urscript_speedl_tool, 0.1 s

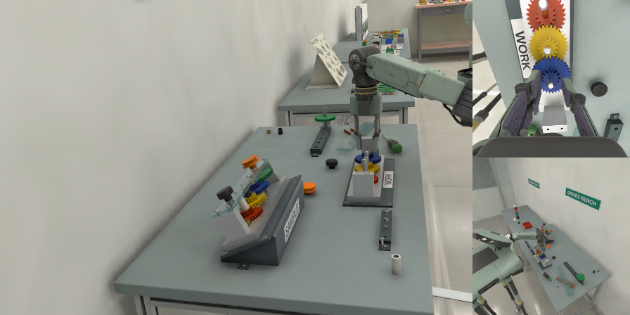R 338 465 1380, 0 100 0, -92 0 39, 33. Base. Camera 568, -4 32 95, 99 11 0

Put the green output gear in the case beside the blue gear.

speedl(in_tool([-0.097, 0.053, -0.122, 0.00, 0.00, 0.00]), a=5)
rq_move(208)
set_base([0.000, 0.000, 0.00])
